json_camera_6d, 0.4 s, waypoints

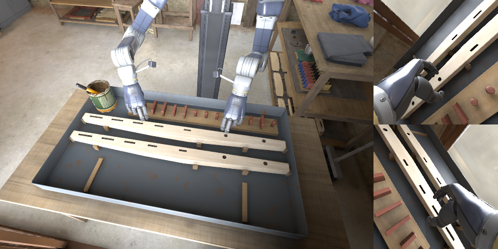R -192 -57 831, 0 54 84, 30 81 -51, 53, tips 15 12 125, 23 81 126, 6 80 125, -10 40 66, -22 39 60. L 169 -8 791, 3 54 84, 35 -79 50, 50, tips 15 -15 124, 24 -80 126, 6 -80 125, -10 -40 66, -22 -39 60. Base. Camera 744, -1 -59 -80
{"right": {"position": [-0.192, -0.057, 0.831], "rotation": [0.954, -0.253, 0.161, 0.300, 0.805, -0.512], "gripper": 0.053, "thumb": [0.015, 0.012, 0.125], "index": [0.023, 0.081, 0.126], "middle": [0.006, 0.080, 0.125], "ring": [-0.010, 0.040, 0.066], "little": [-0.022, 0.039, 0.060]}, "left": {"position": [0.169, -0.008, 0.791], "rotation": [-0.937, -0.278, 0.213, 0.348, -0.794, 0.499], "gripper": 0.050, "thumb": [0.015, -0.015, 0.124], "index": [0.024, -0.080, 0.126], "middle": [0.006, -0.080, 0.125], "ring": [-0.010, -0.040, 0.066], "little": [-0.022, -0.039, 0.060]}, "base": [0.000, 0.000, 0.000]}

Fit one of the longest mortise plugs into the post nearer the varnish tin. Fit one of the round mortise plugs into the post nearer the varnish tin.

{"right": {"position": [-0.163, -0.079, 0.848], "rotation": [0.769, -0.531, 0.356, 0.640, 0.639, -0.426], "gripper": 0.028, "thumb": [0.015, 0.026, 0.125], "index": [0.023, 0.068, 0.126], "middle": [0.006, 0.068, 0.125], "ring": [-0.010, 0.040, 0.066], "little": [-0.021, 0.039, 0.059]}, "left": {"position": [0.161, -0.034, 0.811], "rotation": [-0.872, -0.392, 0.293, 0.489, -0.729, 0.479], "gripper": 0.030, "thumb": [0.015, -0.024, 0.124], "index": [0.024, -0.068, 0.126], "middle": [0.006, -0.068, 0.125], "ring": [-0.010, -0.040, 0.067], "little": [-0.021, -0.039, 0.060]}, "base": [0.000, 0.000, 0.000]}
